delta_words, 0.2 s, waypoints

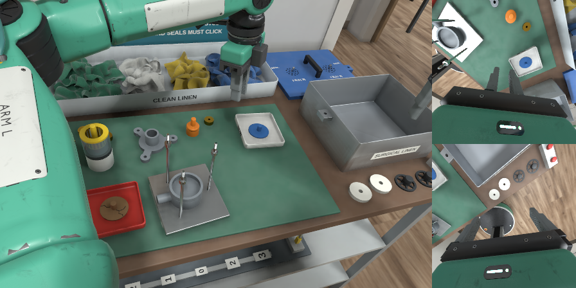R 471 331 436, 0 100 0, 99 0 -13, 110. L 97 401 549, 8 100 -5, 47 1 88, 22. Base. Camera 591, 8 72 69, 99 -12 0

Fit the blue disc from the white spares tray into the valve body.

R right 0 L right 62 down 53 away 52 tipaway 0 B500500500
